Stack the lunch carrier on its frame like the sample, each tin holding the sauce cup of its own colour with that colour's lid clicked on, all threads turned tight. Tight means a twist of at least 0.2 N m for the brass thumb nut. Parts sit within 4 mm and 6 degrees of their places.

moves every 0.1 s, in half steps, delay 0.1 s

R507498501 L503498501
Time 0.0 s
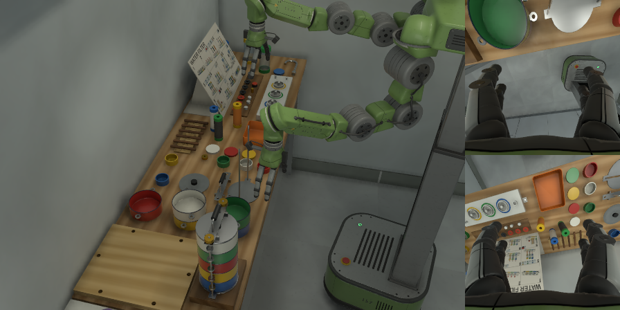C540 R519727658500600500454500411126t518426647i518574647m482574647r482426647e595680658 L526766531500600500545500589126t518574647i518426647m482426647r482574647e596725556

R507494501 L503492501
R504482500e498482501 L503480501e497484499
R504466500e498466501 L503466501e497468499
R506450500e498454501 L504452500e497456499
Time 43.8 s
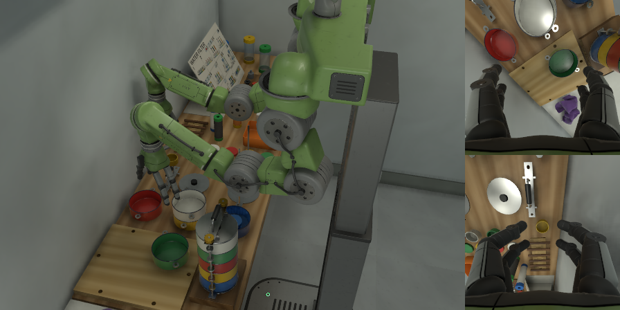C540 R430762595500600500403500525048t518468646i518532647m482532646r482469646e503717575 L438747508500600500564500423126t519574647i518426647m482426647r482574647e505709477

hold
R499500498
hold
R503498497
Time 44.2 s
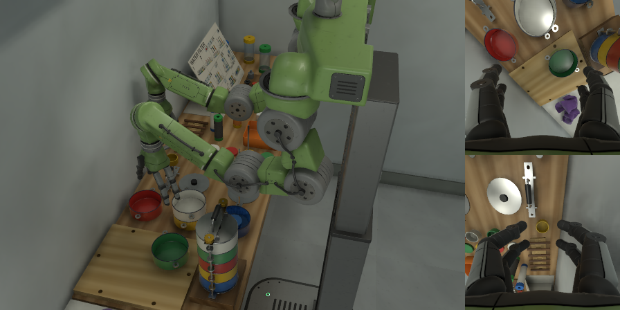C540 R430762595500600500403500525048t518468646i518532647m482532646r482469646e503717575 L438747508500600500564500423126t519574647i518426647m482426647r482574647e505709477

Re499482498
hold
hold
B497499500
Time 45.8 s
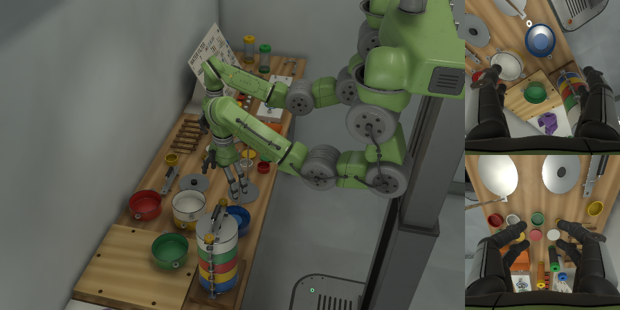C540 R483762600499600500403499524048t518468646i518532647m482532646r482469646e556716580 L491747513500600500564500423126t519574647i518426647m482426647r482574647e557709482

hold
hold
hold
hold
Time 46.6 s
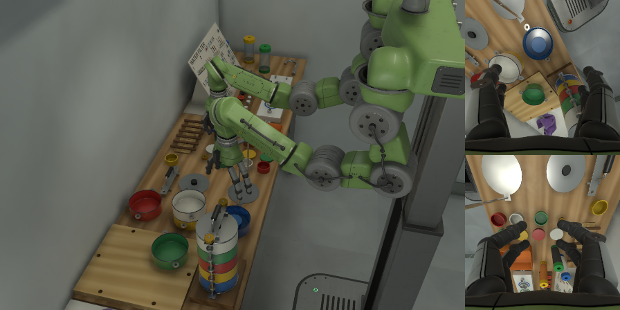C540 R484762599499600500403499524048t518468646i518532647m482532646r482469646e557716580 L492747513500600500564500423126t519574647i518426647m482426647r482574647e558709482

hold
L499524503
L506550508e508524499
L510576513
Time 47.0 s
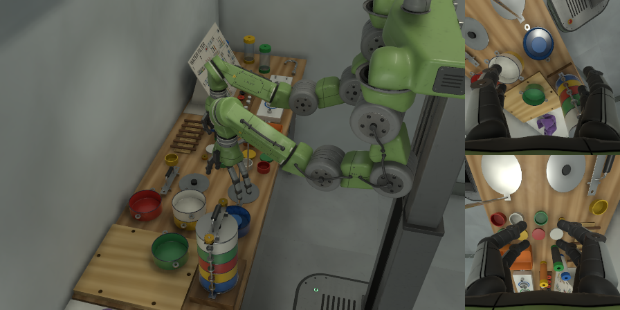C540 R483762599500600500403500524048t518468646i518532647m482532646r482469646e556716580 L491751513501600500564499423126t519574647i518426647m482426647r482574647e558711482

L511594517
L508602520
L507604521
L506602519
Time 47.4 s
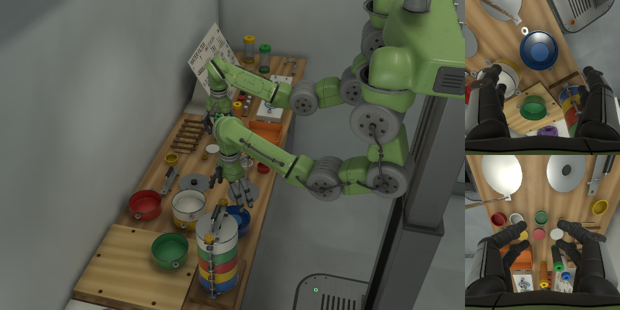C540 R483762599499600500403499524048t518468646i518532647m482532646r482469646e556716580 L493771518501600499564499423126t519574647i518426647m482426647r482574647e560722482

L508596518
L508574514
L506548508
L503524503
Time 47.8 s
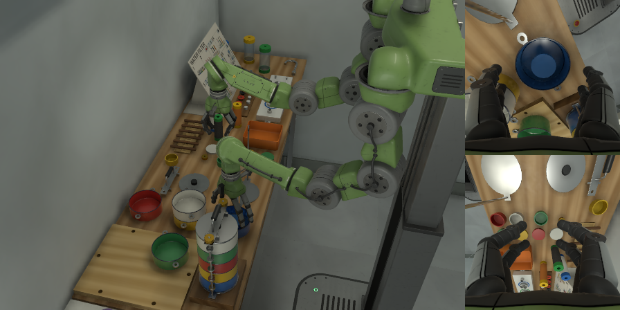C540 R483762599500600500403500524048t518468646i518532647m482532646r482469646e557716580 L494790521501600499564499423126t519574647i518426647m482426647r482574647e561728483

hold
hold
hold
L506520500t500497500i500503500m500503500r500497500
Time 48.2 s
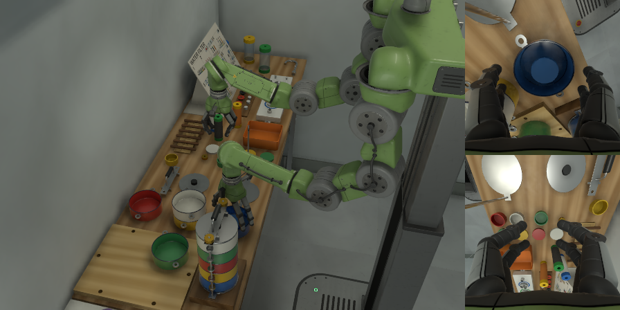C540 R483762599499600500403499524048t518468646i518532647m482532646r482469646e556716580 L494792521500600500564500423126t519574647i518426647m482426647r482574647e561729483

L511540500501498502500t500495500i500505500m500505500r500495500
L508538499
L502524499t500496500i500504500m500503500r500496500
L502512499t500497500i500504500m500503500r500496500
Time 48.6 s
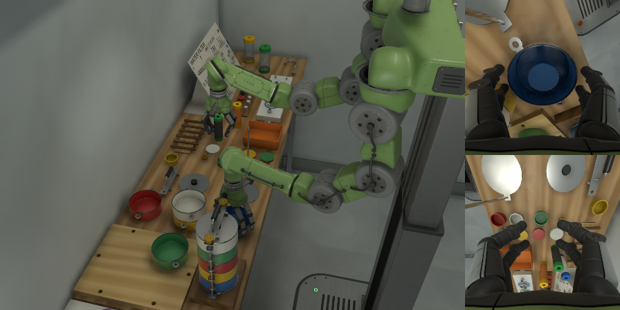C540 R483762599500600500403500524048t518468646i518532647m482532646r482469646e556716580 L495799521500600500565500424122t519569647i518431647m482431647r482569647e562731482

L502504499t500497500m500503500r500496500
Lt500497499i500503499m500503499r500496499
Li500503499m500503499r500496499
Lt500497500i500504500m500503500r500496500
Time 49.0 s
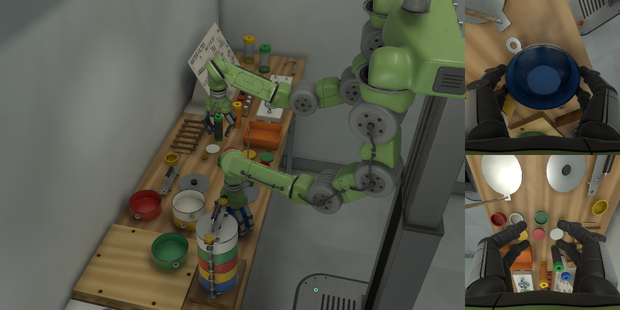C540 R483762599500600500403500524048t518468646i518532647m482532646r482469646e556716580 L495800522500600500565500424110t519563646i518437647m482437647r482562646e562731482

Lt500497500i500505500m500505500r500500501
Lt500496500i500505500m500505500r500501500
Lt500499500i500501500m500501500r500499500
Lt500497501i500505501m500504501r500491501
Lt500493502i500511502m500510502r500485502
Lt500490502i500516502m500515502r500483502
Lm500515502
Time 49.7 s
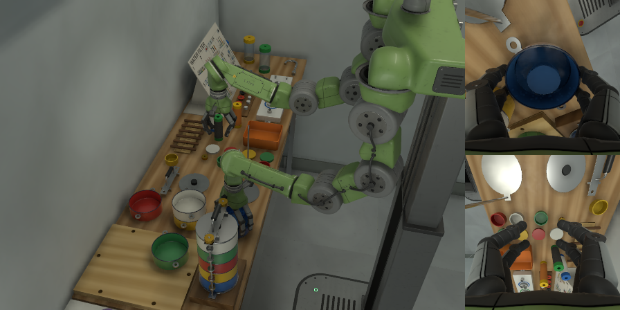C540 R483762599500600500403500524048t518468646i518532647m482532646r482469646e556716580 L495800522500600500565500424106t519561647i518440647m482439647r482561647e562731482

hold
hold
hold
L504500498
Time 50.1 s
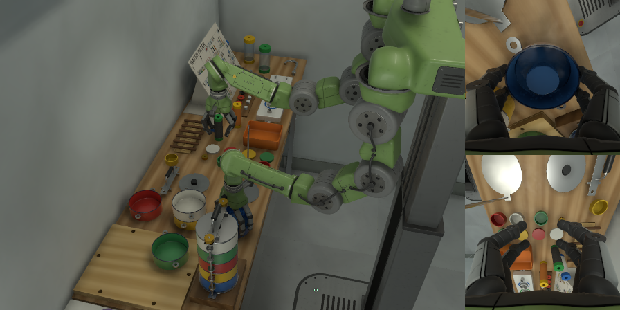C540 R483762599500600500403500524048t518468646i518532647m482532646r482469646e556716580 L495800522500600500565500424105t519561647i518440647m482439647r482561647e562731482

hold
hold
hold
R515474522 L501468502
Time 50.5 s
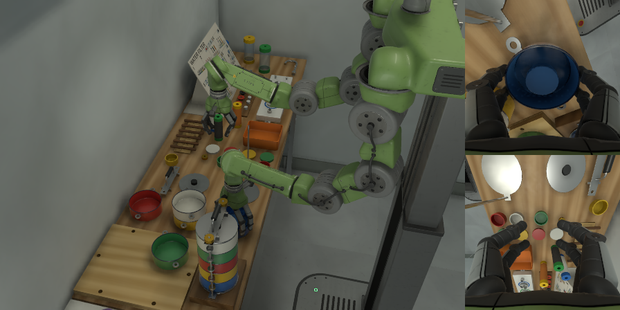C540 R483762599500600500403500524048t518468646i518532647m482532646r482469646e556716580 L496800522500600500565500424105t519561647i518440647m482439647r482561647e562731482

R530448546 L499434503
R540428566 L492402512
R549416577e516442532 L489384520e487486510
R552410584 L482374525
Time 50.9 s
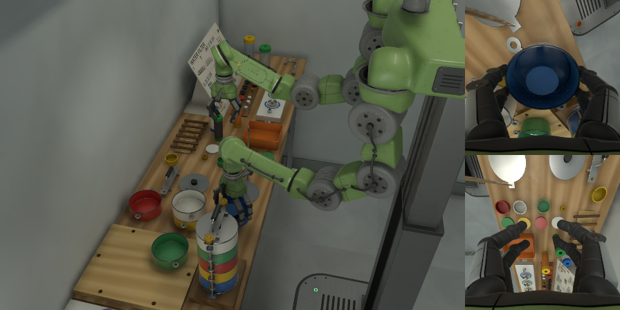C540 R491748613499600500403499524048t518468646i518532647m482532646r482469646e560709585 L494782524499600501565501424105t519561647i518440647m482439647r482561647e560728483

R549414581 L478374526
R538432566 L477376527
R527448545 L477374527
R515472522 L477374527
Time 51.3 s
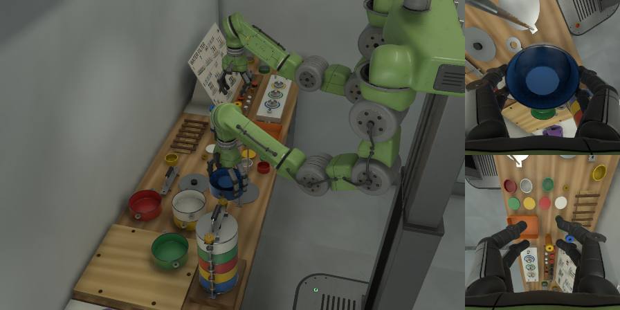C540 R499733627499600500403499524048t518468646i518532647m482532646r482469646e563697591 L489755530500600500565500424105t519561647i518440647m482439647r482561647e551716490

R508490503 L478376526
L479378528
Re505462496 L481384534500502500500
R502498499 L484408550
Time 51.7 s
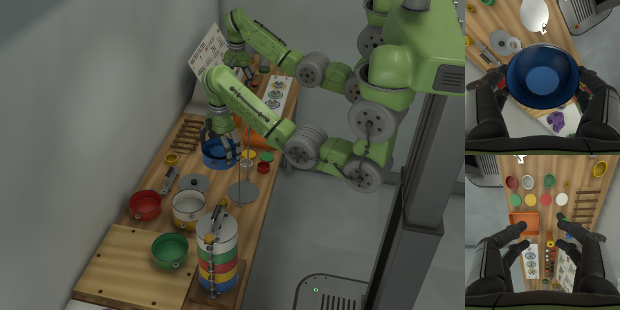C540 R500732628499600500403499524048t518468646i518532647m482532646r482469646e563696591 L484729537500600500565500424105t519561647i518440647m482439647r482561647e544695496

L493438568
R502498499 L518478581
L547510587
L572534579
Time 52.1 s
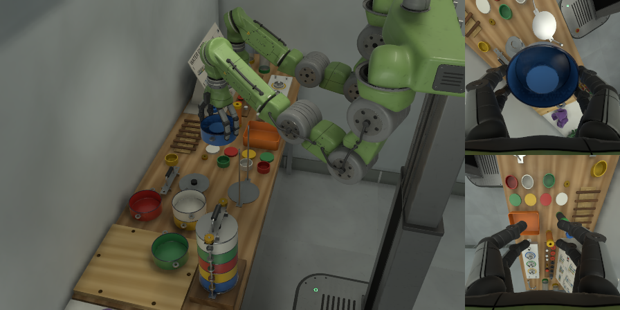C540 R499732628500600500403500524048t518468646i518532647m482532646r482469646e563696591 L487723554500600499564499423105t519561647i518440647m482440647r482561647e541688506

L583544565
L572542544
L550530527
L524516512
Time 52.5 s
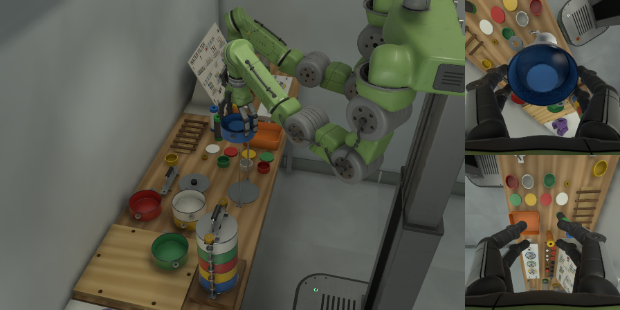C540 R500732628499600500403499524048t518468646i518532647m482532646r482469646e563696591 L502732565499600500564500424105t519561647i518440647m482440647r482561647e548697510

L507504501
Re505462496
hold
hold
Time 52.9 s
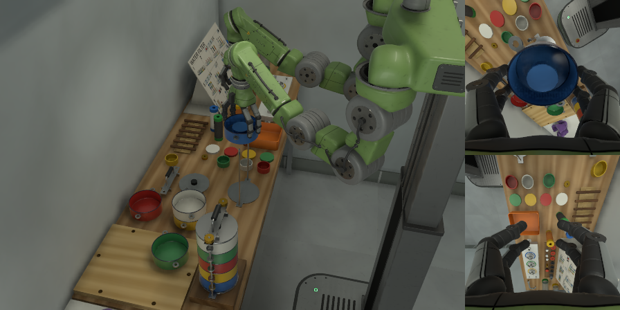C540 R499732628500600500403500524048t518468646i518532647m482532646r482469646e563696591 L502733566500600500564500423105t519561647i518440647m482440647r482561647e549698510

hold
R505496496
R505496496 L504496494
hold
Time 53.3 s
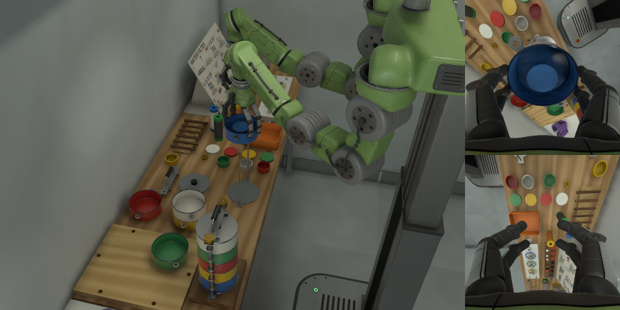C540 R500732628499600500403499524048t518468646i518532647m482532646r482469646e563696591 L503732566500600500564500423105t519561647i518440647m482440647r482561647e549698510

hold
hold
L508516492
L514534488e510522487
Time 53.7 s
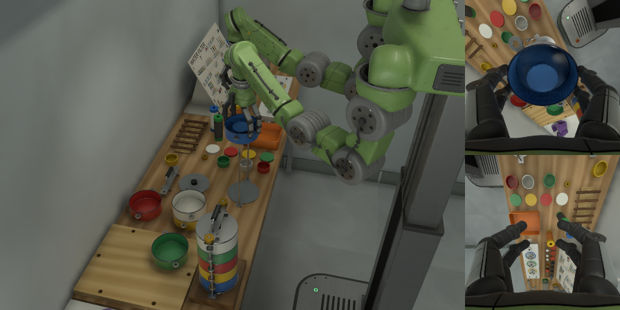C540 R500732628500600500403500524048t518468646i518532647m482532646r482469646e563696591 L503734565500600500564500423105t519561647i518440647m482440647r482561647e549699509

L513540490e512520486
L508534494500498500500e506516493
L505530496e503514497
L501524497e501510497
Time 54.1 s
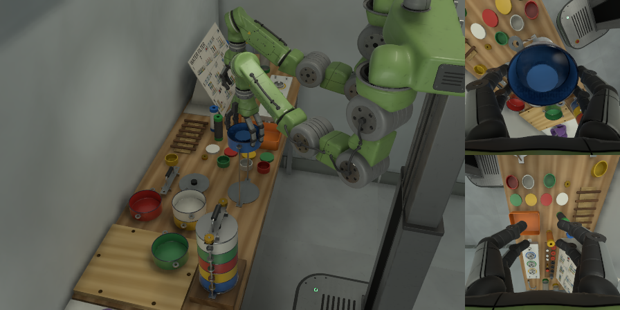C540 R500732628499600500403499524048t518468646i518532647m482532646r482469646e563696591 L505742564500600500565500424105t519561647i518440647m482440647r482561647e551703507

L501520497e501508497
R503498497 L500518496e501506497
L501510497e499504498
Le500502500
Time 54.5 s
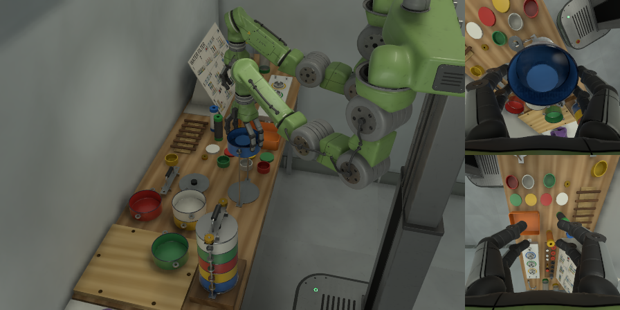C540 R500732628499600500403499524048t518468646i518532647m482532646r482469646e563696591 L505746564500600500565500424105t519561647i518440647m482440647r482561647e552704506

L503496497
hold
L501500497t498492501i501515502m501513502r501484502
L501508497i501515502m501513502r501484502
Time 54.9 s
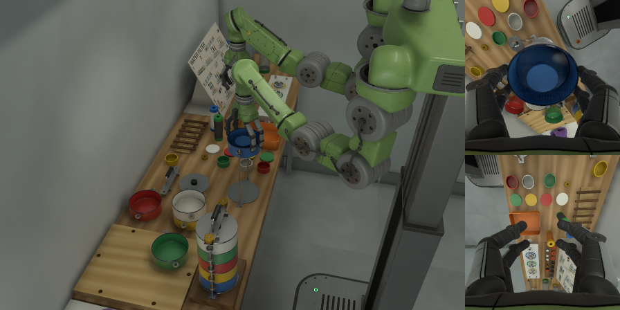C540 R500732628499600500403499524048t518468646i518532647m482532646r482469646e563696591 L505746564500600500565500424105t519561647i518440647m482440647r482561647e552705506

L501518497i501515502m501513502r501484502
L503532497i501515502m501514502r501484502
L503544497i501515502m501514502r501484502
L502568495i501515502m501514502r501484502
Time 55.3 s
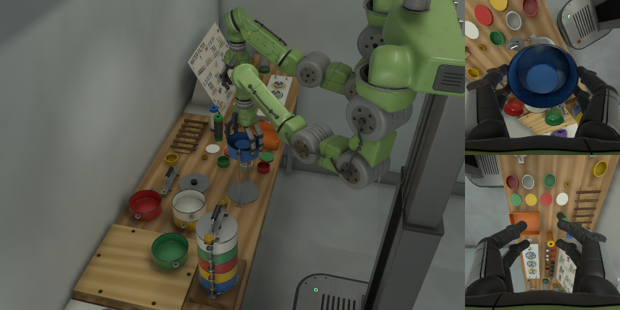C540 R500732628499600500403499524048t518468646i518532647m482532646r482469646e563696591 L505753564500600499565499424105t518561647i518440647m482440647r482561647e552709506

L500586496i501515502m501514502r501484502
L501596497i501515502m501514502r501484502
L502596499i501515501m501514501r501484502
L502596499
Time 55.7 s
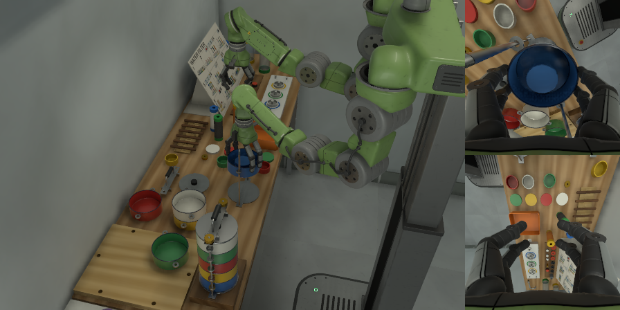C540 R500732628499600500403499524048t518468646i518532647m482532646r482469646e563696591 L505774564500600499565499424105t518561647i518440647m482440647r482561647e553718505

L501594497
L503584497
L501572497
L501552497
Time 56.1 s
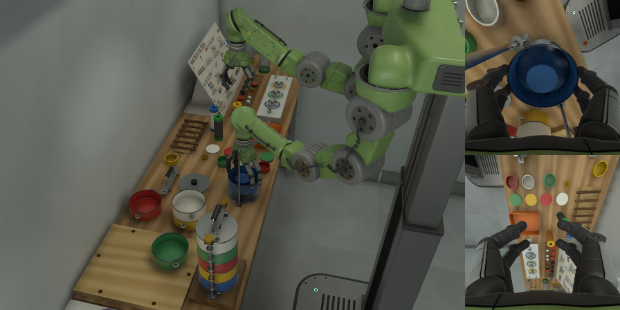C540 R500732628499600500403499524048t518468646i518532647m482532646r482469646e563696591 L505793564500600499565499424105t518561647i518440647m482440647r482561647e553724505

L501532497
L501514497
hold
hold
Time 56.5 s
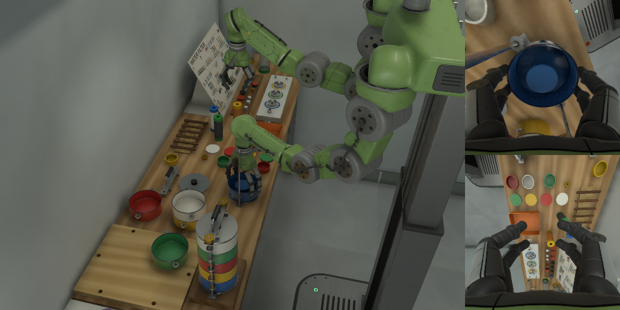C540 R500732628499600500403499524048t518468646i518532647m482532646r482469646e563696591 L505797564500600500565500424105t518561647i518440647m482440647r482561647e553725505

hold
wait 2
L499500498
hold
hold
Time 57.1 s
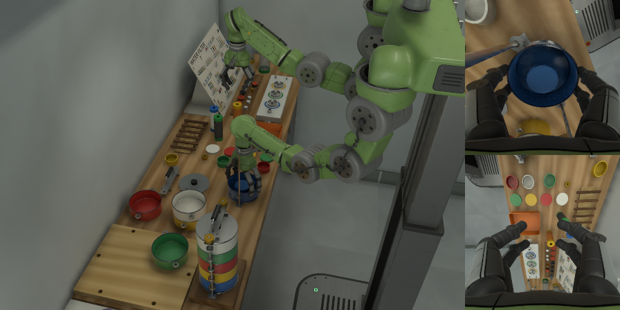C540 R500732628499600500403499524048t518468646i518532647m482532646r482469646e563696591 L505797564500600500565500424105t518561647i518440647m482440647r482561647e553725505

L500500500
hold
L501500497
L504500494
L505500496
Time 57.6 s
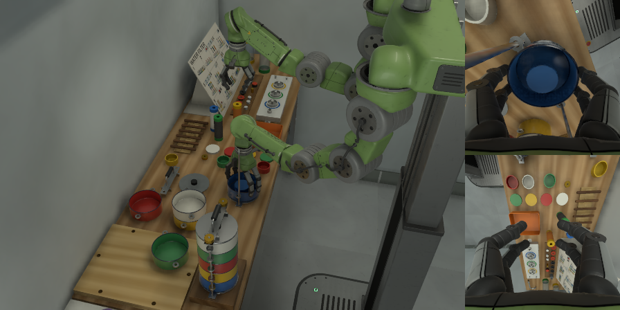C540 R500732628500600500403500524048t518468646i518532647m482532646r482469646e563696591 L504798564500600500565500424105t518561647i518440647m482440647r482561647e553725505

L504500500
hold
L501502497
R501498497
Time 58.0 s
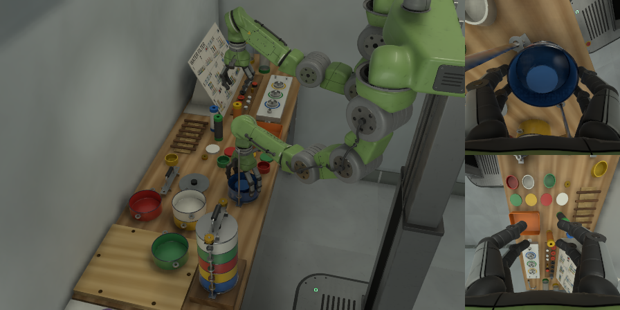C540 R500732628499600500403499524048t518468646i518532647m482532646r482469646e563696591 L505798564500600500565500424105t518561647i518440647m482440647r482561647e553725505

hold
L501500497
hold
Lt500493501i500511502m500510502r500488502
Lt500498501i500504501m500503501r500496501
Lt500501500i500499500m500499500r500501500
Lt500501500i500499500m500499500r500501500
L501500497t500502500i500498500m500498500r500502500
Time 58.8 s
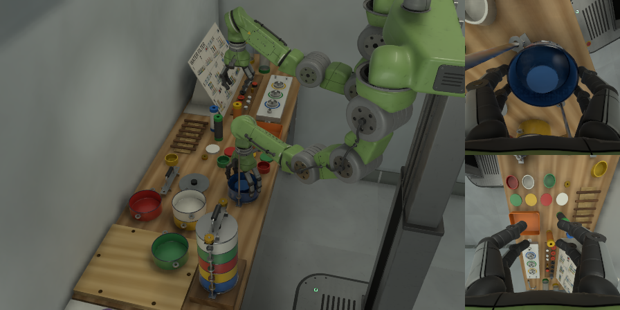C540 R500732628499600500403500524048t518468646i518532647m482532646r482469646e563696591 L505798564500600500565500424109t518563647i518438647m482438647r482563647e553725505

Lt500502500i500498500m500498500r500502500
Lt500505500i500494500m500495500r500505500
Lt500510500i500489500m500490500r500509500
Lt500508500m500491500r500508500
hold
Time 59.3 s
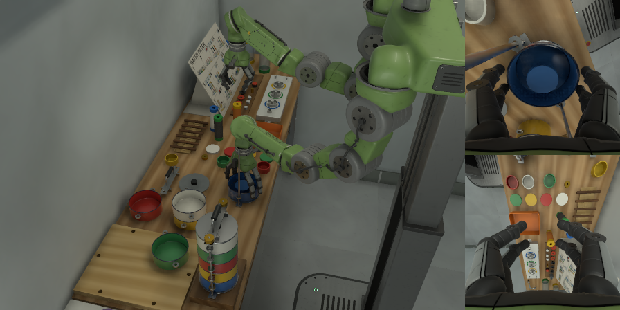C540 R500732628499600500403500524048t518468646i518532647m482532646r482469646e563696591 L505798564500600500565500424126t518573647i518427647m482428647r482573647e553725505

hold
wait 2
L501496497
L501492497
L501482497
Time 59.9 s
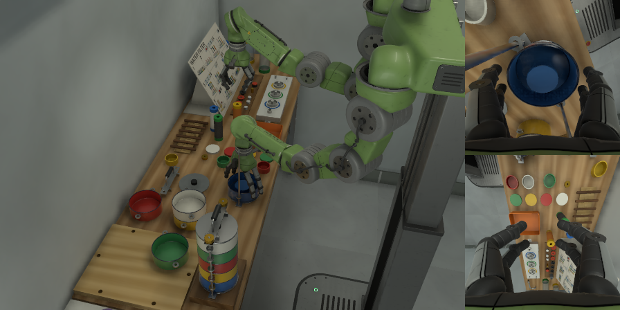C540 R500732628499600500403500524048t518468646i518532647m482532646r482469646e563696591 L505797564500600500565500424126t518574647i518426647m482426647r482574647e553725505

L501470497
L501466497
L501472497
L501484497
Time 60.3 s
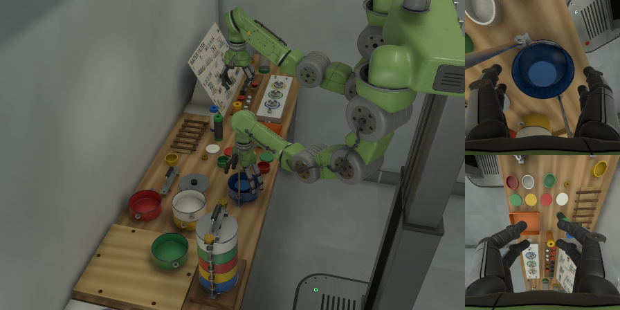C540 R500732628499600500403500524048t518468646i518532647m482532646r482469646e563696591 L505791564500600500565500424126t518574647i518426647m482426647r482574647e554724504

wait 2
Lt500497500i500503500m500502500r500497500
Lt500491500i500508500m500508500r500492500
Lt500488500i500512500m500511500r500489500
L501498497t500490499i500511499m500510499r500489499
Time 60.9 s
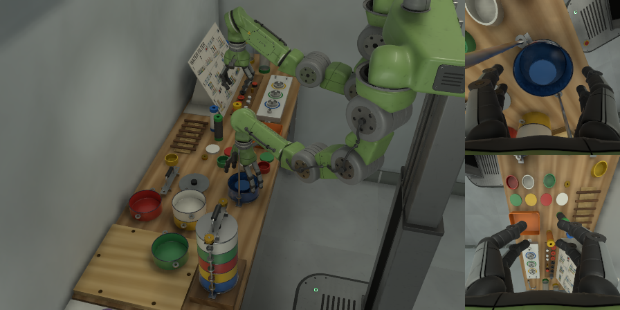C540 R500732628499600500403500524048t518468646i518532647m482532646r482469646e563696591 L505791564500600500565500424119t518567647i518433647m482432647r482568647e553723504

Lt500493499i500511499m500510499r500490499
Lt500494500i500511500m500510500r500489500
L501498497500498500500t500495500i500513500m500511500r500488500
Lt500494500i500513500m500512500r500488500
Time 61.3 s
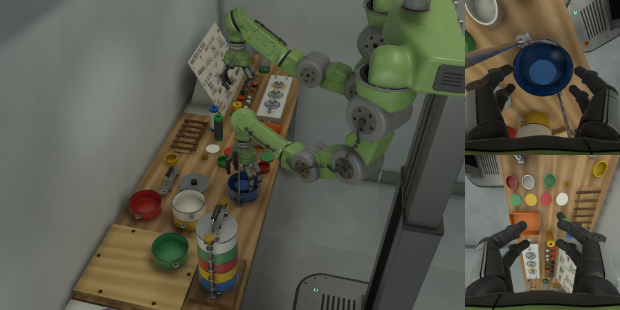C540 R500732628499600500403500524048t518468646i518532647m482532646r482469646e563696591 L504791564500600500565500424094t518557647i518447646m482446647r482554647e553723504

Lt500493500i500512500m500511500r500488500
L501500497t500492500i500512500m500512500r500488500
Lt500491500i500505500m500511500r500490500
L501498497502498499500t500491500i500505500m500505500r500495500
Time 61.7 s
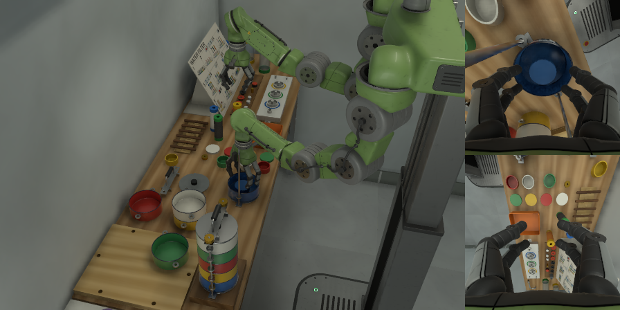C540 R500732628499600500403500524048t518468646i518532647m482532646r482469646e563696591 L504791564500600500566500425070t518548647i518462646m482460647r482539647e553723504

L501498497t500491500i500503500m500504500r500497500
Lt500499500i500501500m500501500r500499500
L501500497t500497500i500507499m500508499r500492499
Li500501500m500502500r500499500
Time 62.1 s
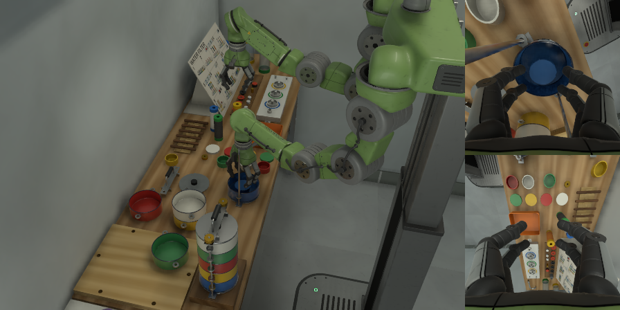C540 R500732628499600500403500524048t518468646i518532647m482532646r482469646e563696591 L504791564500600500566500425059t518540647i518465646m482465647r482535647e553724504

L501498497t500495500
L501498497500498500500t500499500i500501500m500501500r500501500
Lt500496499i500507499m500506499r500494499
Lt500498500i500499500m500499500r500501500
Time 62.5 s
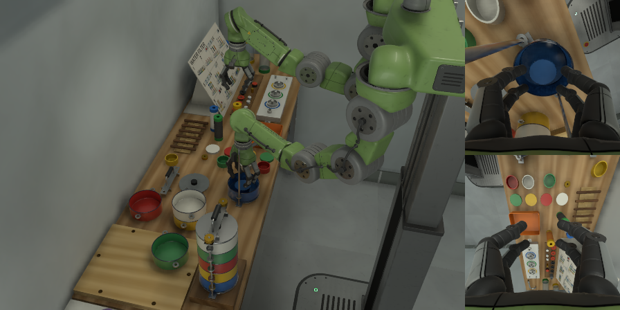C540 R500732628499600500403500524048t518468646i518532647m482532646r482469646e563696591 L504791564500600500567500426053t518536647i518468646m482468647r482533646e553724504

L501498497
hold
hold
hold
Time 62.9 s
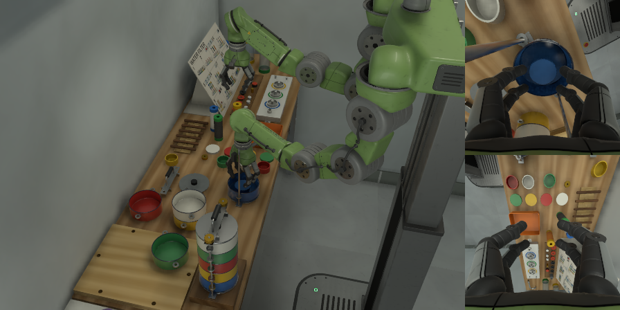C540 R500732628499600500403500524048t518468646i518532647m482532646r482469646e563696591 L504791564501600500567500426052t518534647i518466646m482467647r482534646e553723504

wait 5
L500512496500502500500t500498500i500502500m500503500r500497500
L500526496501504502500t500494499i500508499m500508499r500492499
L500528496t500499500i500502500m500502500r500498500
L503524497i500499500m500498500r500502500
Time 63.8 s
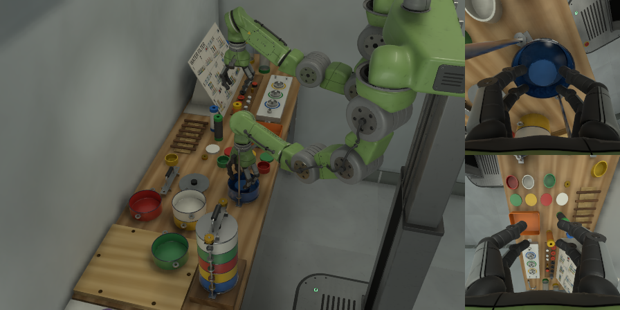C540 R500732628499600500403499524048t518468646i518532647m482532646r482469646e563696591 L504795564500600500566500425045t518531646i518470646m482471646r482529646e553724504

L501514497i500497501
hold
L501498497
hold
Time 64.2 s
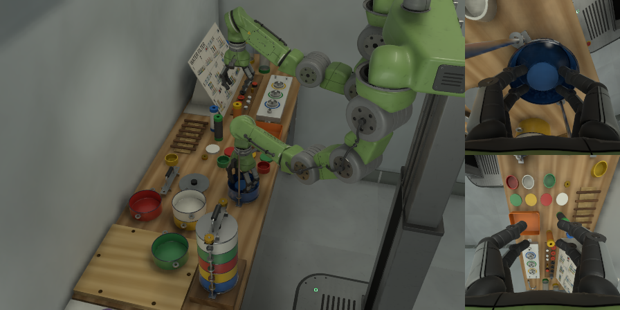C540 R500732628499600500403500524048t518468646i518532647m482532646r482469646e563696591 L504797564500600500566500425049t518533646i518468647m482468646r482532646e553725504

Lt500497500i500503500m500503500r500498500
L501500497t500498500r500497500
L502504499t500494499i500509498m500509499r500492499
Lt500499500i500501500m500501500r500500501
Lt500496499i500505499m500504499r500496499
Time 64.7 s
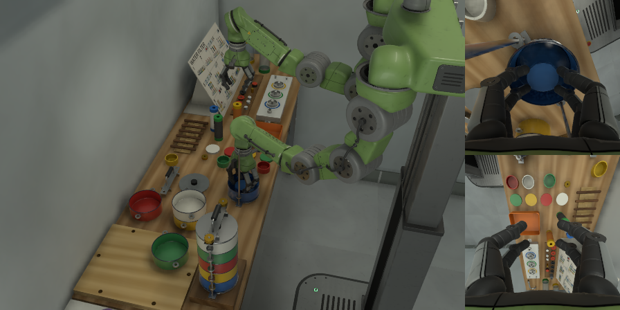C540 R500732628499600500403500524048t518468646i518532647m482532646r482469646e563696591 L504798564500600500566500425041t518529646i518472646m482473646r482529646e553725504

Lt500494499i500507498m500507498r500492498
L504500498
Li500507499m500507499
L504500498r500494499
L504500498i500505499m500505499r500495499
L506500498t500498500i500503500m500503500r500497500
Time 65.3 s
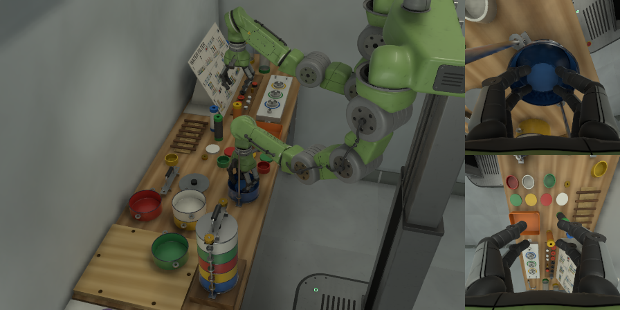C540 R500732628499600500403500524048t518468646i518532647m482532646r482469646e563696591 L504798564500600500566500425037t518527646i518474646m482474646r482527646e553725504

L504500498t500499500i500502500m500502500r500498500
Li500501500m500501500r500499500
Lt500499500i500501500m500501500r500499500
Lt500499500i500499500m500499500r500500501
Lt499500500
Lt500499500i500501500m500501500r500499500
L501500497t500501500i500501500m500501500r500500499
L501498497i500499500m500499500r500501499
Lt500502500i500498500m500498500r500503500
L501498497t500503500i500497500m500497500r500503500
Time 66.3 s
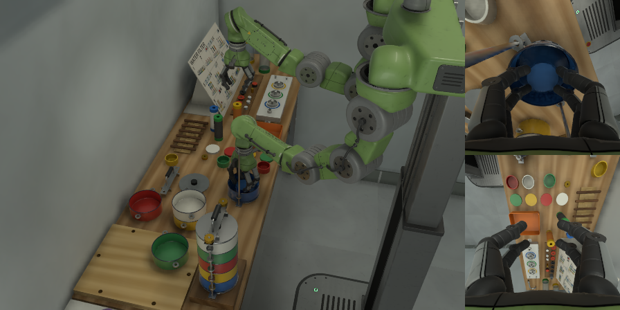C540 R500732628499600500403500524048t518468646i518532647m482532646r482469646e563696591 L505797564500600500566500425041t518529646i518473646m482473646r482529646e553725504

Lt500505500i500494500m500493500r500505500
Li500494500
hold
Lr500502500
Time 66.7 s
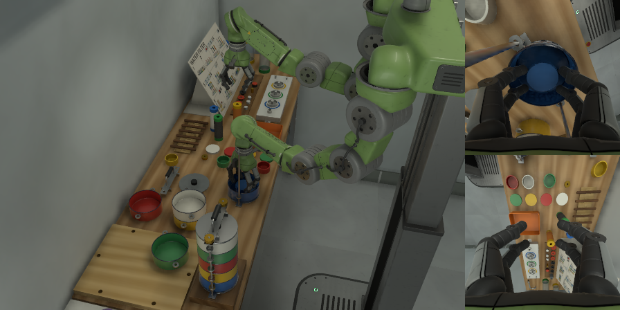C540 R500732628499600500403500524048t518468646i518532647m482532646r482469646e563696591 L505797564500600500566500425052t518534646i518466646m482466646r482534646e553725504

hold
L501492497t500503500i500497500m500497500r500503500
L501468497t500509500i500491500m500491500r500509501e499488503
L501438497t500513500i500486500m500486500r500514501
L504412498t500516500i500483500m500483500r500517500
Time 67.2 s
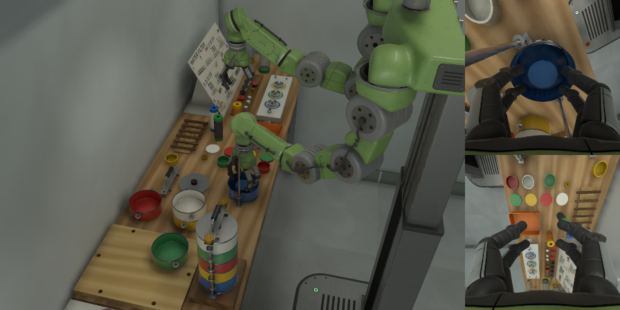C540 R500732628500600500403500524048t518468646i518532647m482532646r482469646e563696591 L504790564499600501566501425068t518543647i518458646m482458646r482542647e554723504

L503398497t500517500i500482500m500483500r500517500
L501390497t500517500i500482500m500482500r500518500
L501390497497500499500t500515500i500482500m500482500r500518500
L502390499t500513501i500485500m500485500r500515500
